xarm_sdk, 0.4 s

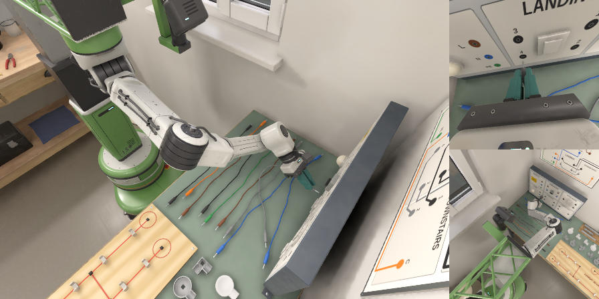R 975 241 955, 77 0 -64, -1 -100 0, 10. Base. Camera 994 -226 1691, -39 43 -81, 76 65 -2
arm.set_servo_cartesian([974.8, 241.2, 955.3, -179.9, -50.2, -0.4])
arm.set_gripper_position(90)
base.move(0.0, 0.0, 0.0)

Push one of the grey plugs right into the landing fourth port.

arm.set_servo_cartesian([984.0, 239.3, 954.8, -179.9, -50.2, -0.4])
arm.set_gripper_position(0)
